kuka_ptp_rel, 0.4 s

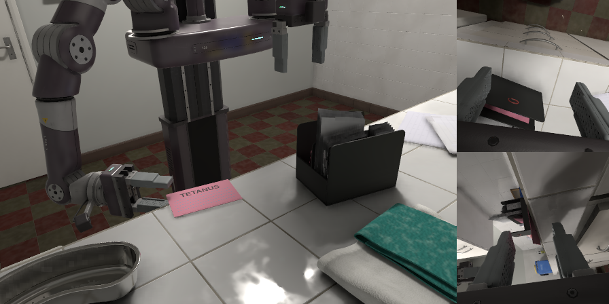R joints 60 81 42 47 -102 -93 -79, 401 -348 975, 74 67 1, -1 2 -100, 46. L joints -31 28 10 99 0 43 31, 414 -24 1173, 0 0 -100, 0 100 0, 94. Torso joints 904. Camera 933 -531 1332, -76 47 -45, 55 83 -6

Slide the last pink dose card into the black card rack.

R: PTP_REL {A1 -1.50, A2 0.25, A3 -0.23, A4 -0.19, A5 0.84, A6 0.18, A7 0.42}
R: GRIP(31.7)
L: PTP_REL {A1 0.11, A2 0.07, A3 0.00, A4 -0.07, A5 0.04, A6 0.03, A7 -0.11}
